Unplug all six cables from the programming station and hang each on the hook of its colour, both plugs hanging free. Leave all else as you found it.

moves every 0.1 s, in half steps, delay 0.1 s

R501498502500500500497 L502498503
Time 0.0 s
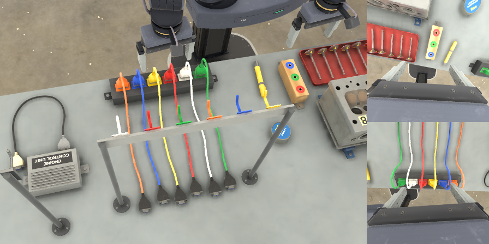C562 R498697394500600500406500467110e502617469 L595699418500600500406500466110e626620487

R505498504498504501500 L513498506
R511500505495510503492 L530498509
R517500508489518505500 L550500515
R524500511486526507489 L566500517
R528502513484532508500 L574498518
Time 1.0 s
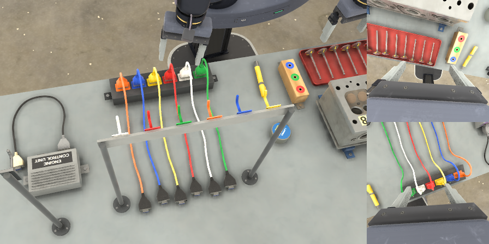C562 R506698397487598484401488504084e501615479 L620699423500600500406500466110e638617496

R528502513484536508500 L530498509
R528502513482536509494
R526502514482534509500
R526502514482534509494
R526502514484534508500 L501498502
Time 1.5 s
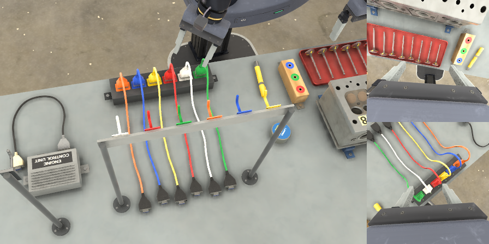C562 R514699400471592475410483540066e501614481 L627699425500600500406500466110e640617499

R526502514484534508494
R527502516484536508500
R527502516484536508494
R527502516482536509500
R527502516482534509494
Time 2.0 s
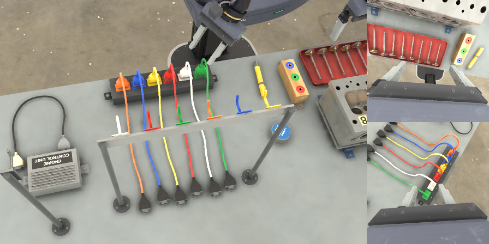C562 R521700403456586474429484569054e505614476 L627699425500600500406500466110e640617499

R528502517482534509500
R528504517484534508500
R529508519485536510500
R532514520483536511500
R536522522482534509500
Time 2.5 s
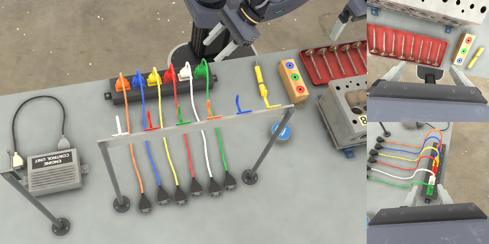C562 R529702407440577478455491589048e514615468 L627699425500600500406500466110e640617499

R536526522484532508497
R529524519487526506500
R524520515491520504500
R512510511495510503500
R506504506498504501500
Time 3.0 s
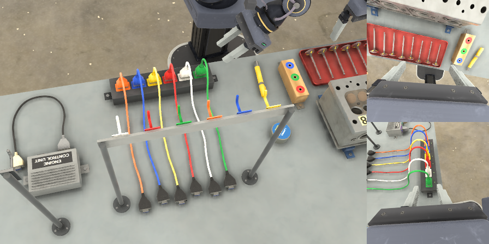C562 R536708412431571484478500598045e527617459 L627699425500600500406500466110e640617499

hold
hold
R498498501
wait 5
R499498503 L498498504
hold
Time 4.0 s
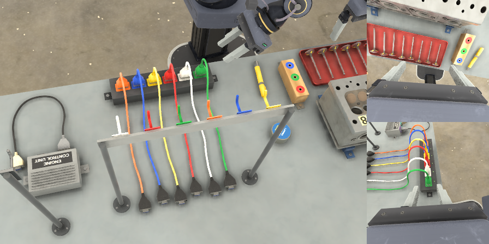C562 R537708412431571485478500598045e529618458 L627699425500600500406500466110e640617499

hold
R499498503
hold
R497502502
R488516500
R475534498500500500495
R461550495
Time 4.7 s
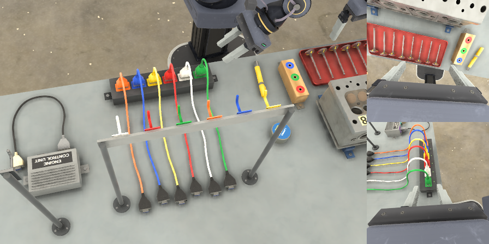C562 R536708412431571485478500598045e528618458 L627699425500600500406500466110e640617499

R453558490500500500491
R453550490
R454542492499500498489
R461530495
R472520497500500500500
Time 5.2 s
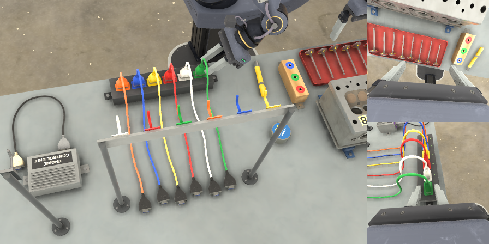C562 R524722409431571485479500598034e528621453 L627699425500600500406500466110e640617499

R484510498
hold
hold
R499498503500500500467
hold
hold
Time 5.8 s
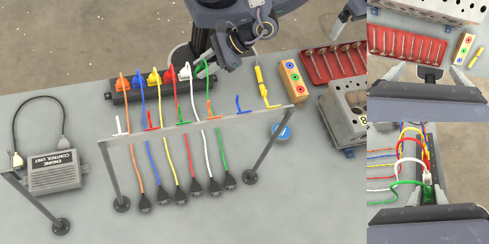C562 R520725409431571485479500598034e528621451 L627699425500600500406500466110e640617499

hold
hold
hold
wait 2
R499488503
R499476503
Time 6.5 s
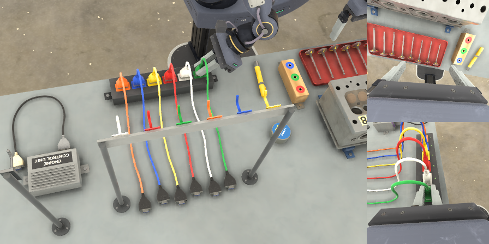C562 R520725408431571485479500598015e528621451 L627699425500600500406500466110e640617499

R499454503
R500432500499498503500
R501422483502490503500
R499412462509484506500
R500406445514476510500
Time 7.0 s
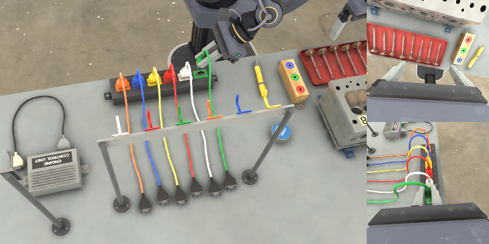C562 R520711406431570483474498597015e523618458 L627699425500600500406500466110e640617499

R500408438515472512500
R498406432513470513500
R497408433513470513500
R498408435515468512500
R499408433515468512500
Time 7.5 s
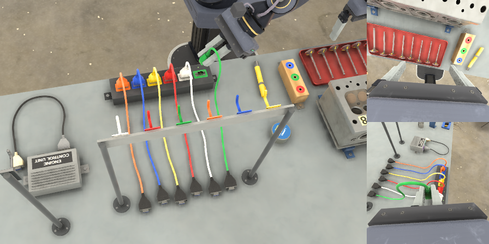C562 R520687389430566475452482586015e519616462 L627699425500600500406500466110e640617499

R499408433516470513500
R499410433516470513500
R498408432515468512500
R497410433513468513500
R492416436512470514500
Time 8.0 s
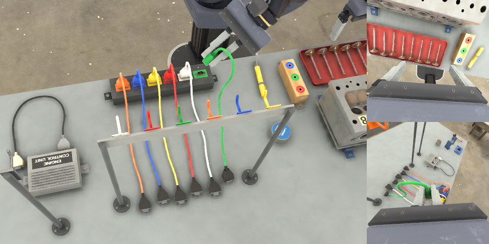C562 R520663371432564465433464565015e520617460 L627699425500600500406500466110e640617499

R483424442510472512500
R472432447508474512500
R463440450503474512500
R458456458499478513500
R453464464498482511500
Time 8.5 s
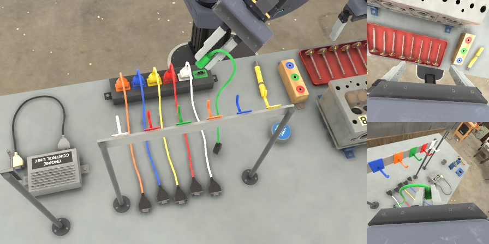C562 R513645356435559453424452545015e521619455 L627699425500600500406500466110e640617499

R452474471497486509500
R450478475496486508500
R452480479496486508500
R452482479496488508500
R459484481494490506500
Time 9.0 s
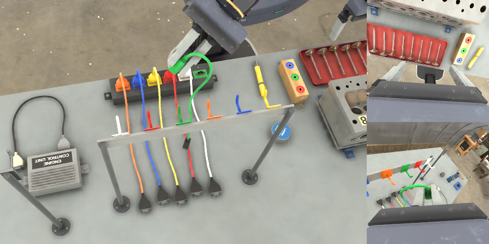C562 R500639348437553443423447536015e517619456 L627699425500600500406500466110e640617499

R467486486494492506500
R478490493498494504500
hold
hold
hold
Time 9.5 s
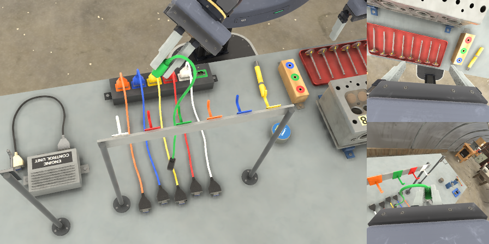C562 R494637345438550439423445533015e514619457 L627699425500600500406500466110e640617499

hold
hold
R503498505
hold
hold
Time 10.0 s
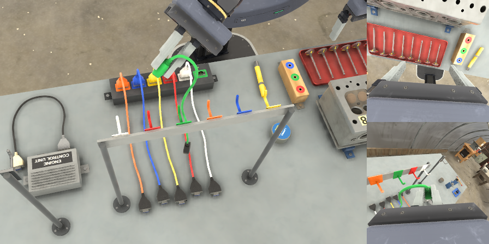C562 R494638345438550439423445533015e514619457 L627699425500600500406500466110e640617499

hold
hold
hold
hold
hold
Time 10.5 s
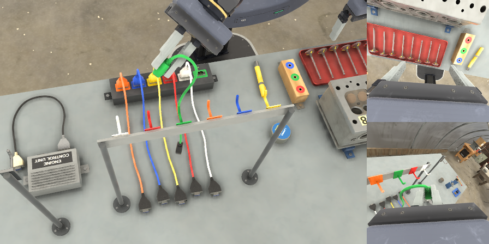C562 R494637345438550439423445533015e514619457 L627699425500600500406500466110e640617499

hold
hold
hold
hold
hold
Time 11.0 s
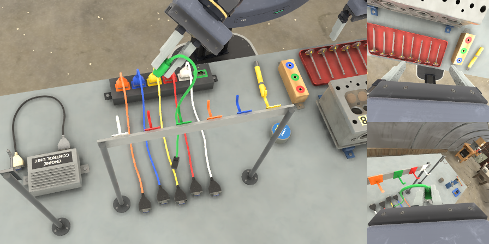C562 R494637345438550439423445533015e514619457 L627699425500600500406500466110e640617499

hold
hold
hold
hold
hold
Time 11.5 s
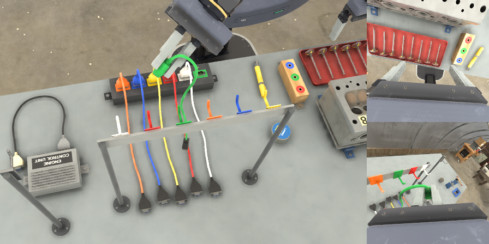C562 R494637345438550439423445533015e514619457 L627699425500600500406500466110e640617499

hold
hold
R500498500
R502498482498496501500
R503498460499492503500
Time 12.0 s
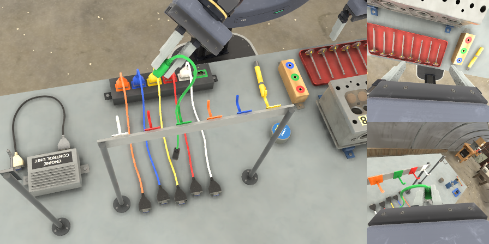C562 R494637344438550439423445533015e514619457 L627699425500600500406500466110e640617499

R504498440498490504500
R502498430498488504500
R488498431498484504500
R470498440498482504500
R445496460495484503500
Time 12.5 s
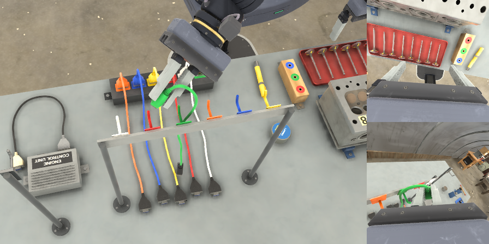C562 R493638328444547432422443525015e517626445 L627699425500600500406500466110e640617499

R428496478497486502500
R422496501498486501500
R425500521500488500500
R438504548502492499500e450474555
R457514569503496498500e460466570
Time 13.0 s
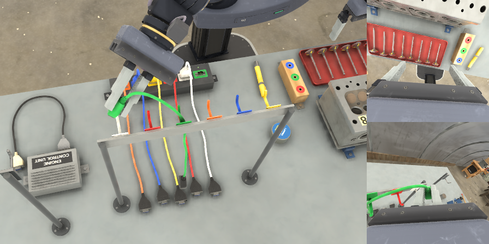C562 R474638326452546425420442516015e507628445 L627699425500600500406500466110e640617499

R478542569504502492500
R495576551507504488500
R508598526507506486500
R513606513505508482500
R520612508504510481500
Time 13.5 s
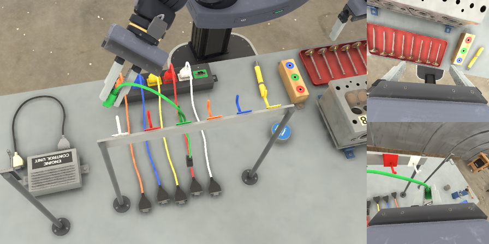C562 R471652338454552428416448515015e501622458 L627699425500600500406500466110e640617499

R526608507504510481500
R532606505503510479500 L502498503
R537604502502510477500
R542602501500514478500
R546600501500514478500
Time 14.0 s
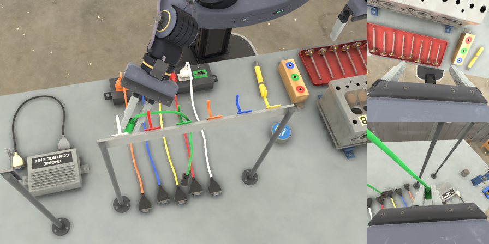C562 R479684338459563434409466523015e503624453 L627699425500600500406500466110e640617499

R550596500500514478500
R543586500498514479500e512522463
R534566501499510484500e509520470
R520542501501506490500
R514522503
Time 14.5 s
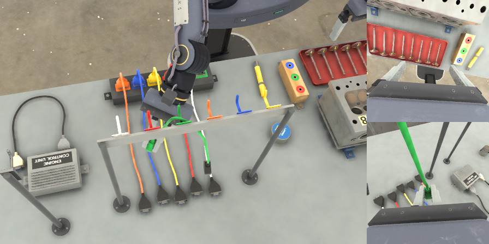C562 R489706337463569438408481534015e507629444 L627699425500600500406500466110e640617499

R505506504499502498500
hold
hold
hold
hold
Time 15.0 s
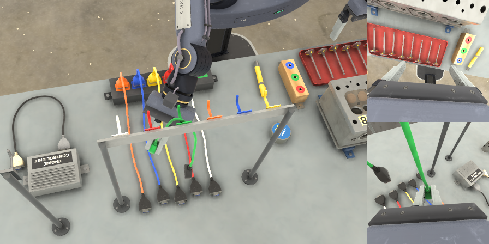C562 R490708338463569438408482535015e508630443 L627699425500600500406500466110e640617499

R500496500
hold
hold
hold
hold
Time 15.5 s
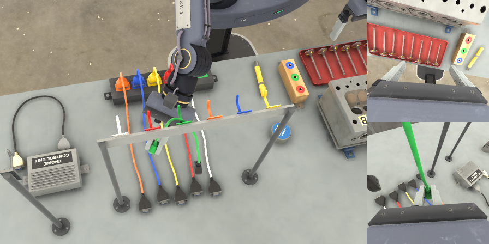C562 R490708337463569438408482535015e508630443 L627699425500600500406500466110e640617499

hold
hold
hold
hold
hold
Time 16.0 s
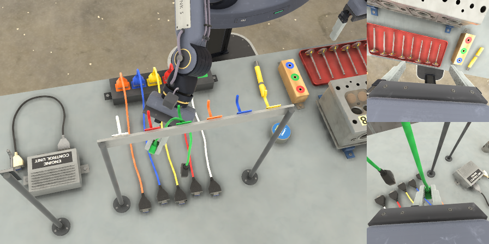C562 R490708337463569438408482535015e508630443 L627699425500600500406500466110e640617499

hold
hold
hold
hold
hold
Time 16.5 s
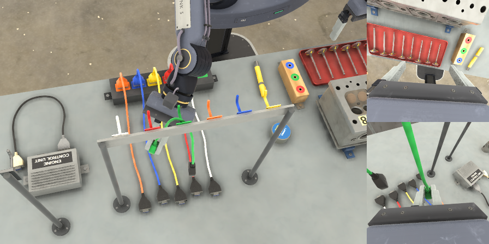C562 R490708337463569438408482535015e508630443 L627699425500600500406500466110e640617499

hold
hold
hold
hold
hold
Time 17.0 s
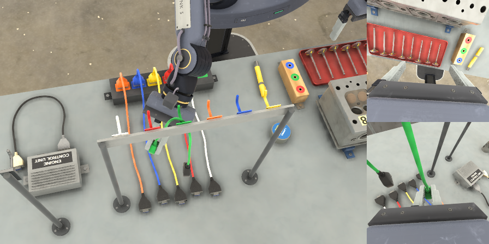C562 R490708337463569438408482535015e508630443 L627699425500600500406500466110e640617499

hold
hold
hold
R501498502500500500530
hold
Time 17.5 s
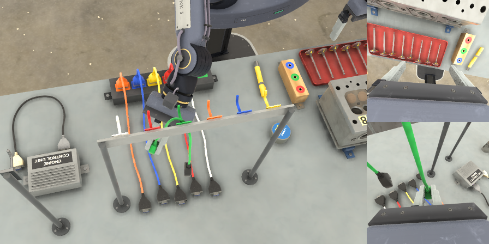C562 R490708337463569438408482535015e508630443 L627699425500600500406500466110e640617499

hold
hold
hold
hold
hold
R503490515505500497500
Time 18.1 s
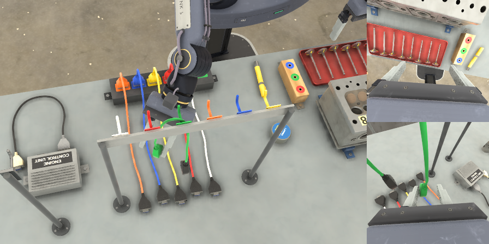C562 R490708337463570438408482535045e508630443 L627699425500600500406500466110e640617499

R509480532510502493500
R520470559514508488500
R531464580516516485500
R539470589513524484500
R544480589507534488500
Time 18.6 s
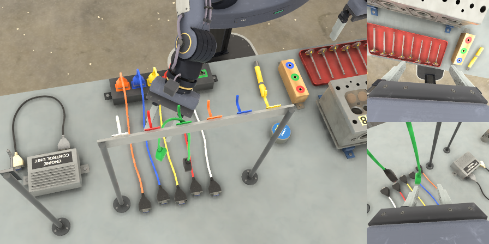C562 R494703348466577447409486539045e506625450 L627699425500600500406500466110e640617499

R547488586502540492500
R546490585500540493500
R546490585500540493500
R544490581500540493500
R545492583499540491500
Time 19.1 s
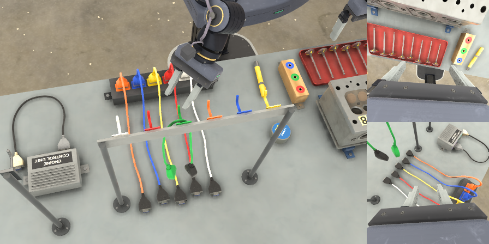C562 R505699370458582461425493566045e509619461 L627699425500600500406500466110e640617499

R546492585499542491500
R546492585499542491500
R547492582500540493500
R543500584499540496500
R538510583497538499497
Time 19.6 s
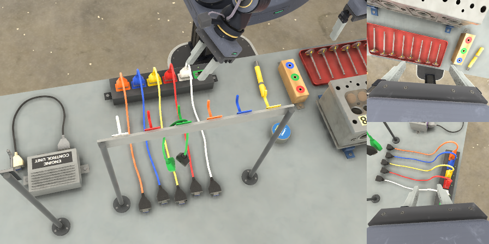C562 R517697391453585477453498588045e510616467 L627699425500600500406500466110e640617499

R522536569496532508500
R501564552492524517495
R481580534492516524500
R471584521493508529495e546520439
R464574511495504522500
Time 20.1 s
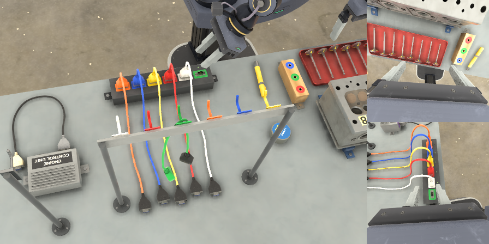C562 R521707406442580485476500597040e516616463 L627699425500600500406500466110e640617499

R457560504497502514497
R457542497
R463530495498500501500
R475518498
hold
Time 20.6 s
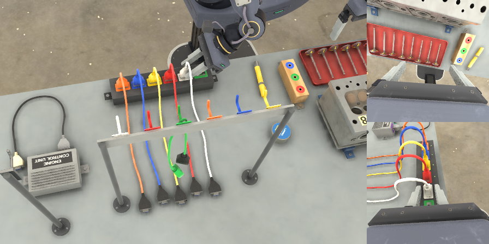C562 R511724406431571485479500598034e521621453 L627699425500600500406500466110e640617499

hold
R501498502500500500467
hold
hold
hold
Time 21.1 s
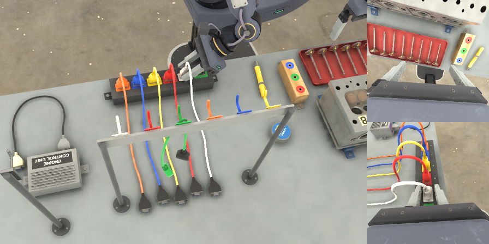C562 R509725406431571485479500598027e521621452 L627699425500600500406500466110e640617499

hold
hold
hold
hold
hold
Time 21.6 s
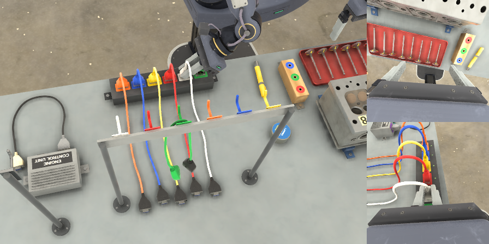C562 R509725406431571485479500598015e521621452 L627699425500600500406500466110e640617499

hold
hold
hold
hold
hold
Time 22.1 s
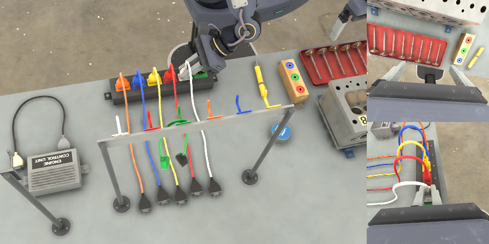C562 R509725406431571485479500598015e521621452 L627699425500600500406500466110e640617499

hold
hold
R499488503
R499474503
R499450503
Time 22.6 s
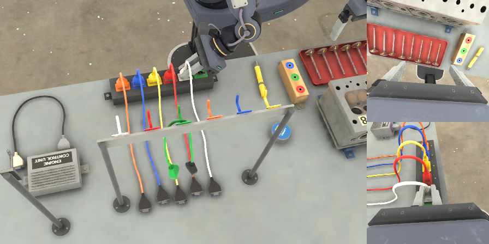C562 R509725406431571485479500598015e520621453 L627699425500600500406500466110e640617499

R500430500499498503500
R500422481505490504500
R497412459510482508500
R496406443512476511500
R494406437513470513500
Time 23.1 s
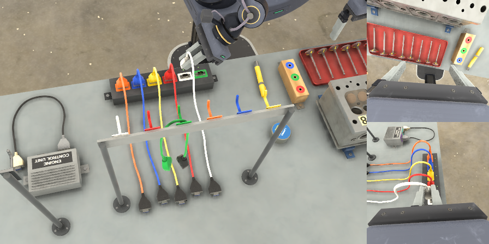C562 R509708402431570483472496596015e515617462 L627699425500600500406500466110e640617499

R495404431515468512500
R494406432515468512500
R495408431516468513500
R495406431516468513500
R497406433516468513500
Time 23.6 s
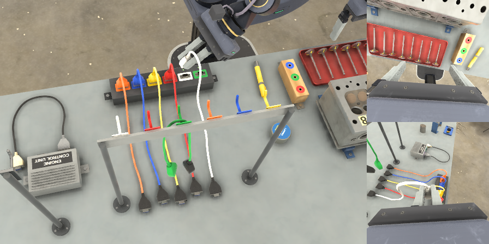C562 R508683384430566473448479583015e513616464 L627699425500600500406500466110e640617499

R495406434515468512500
R493408431515468512500
R490410430513468513500
R479416432510468515500
R467422435505468516500
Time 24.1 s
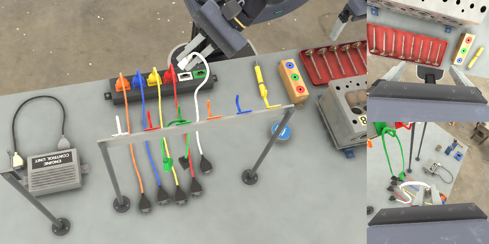C562 R506659365432563463431462561015e515618460 L627699425500600500406500466110e640617499

R452434441499470517500
R440446446495474518500
R430460452491476515500
R425468458488478515500
R424476464487480513500
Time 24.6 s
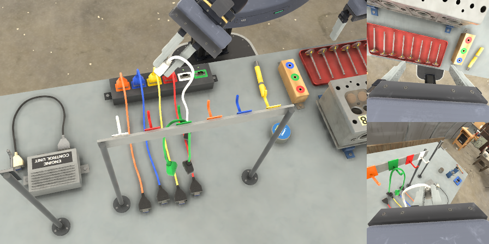C562 R493644349435554446424451543015e513619457 L627699425500600500406500466110e640617499

R423480467486480512500
R423480467486482512500
R427480469486482512500
R440484475488484510500
R459490484490488507500
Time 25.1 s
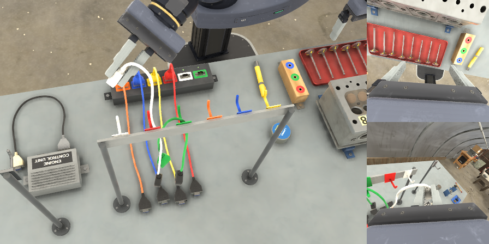C562 R473638340440540430423447536015e506620459 L627699425500600500406500466110e640617499

R478494493495494503500
hold
hold
hold
hold
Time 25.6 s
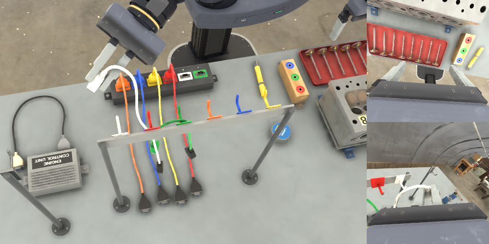C562 R467637337443535426423446534015e505620459 L627699425500600500406500466110e640617499

hold
hold
hold
hold
hold
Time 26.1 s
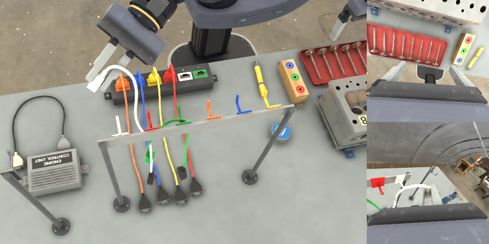C562 R467637337443535426423446534015e505620459 L627699425500600500406500466110e640617499

R502498503
hold
hold
hold
hold
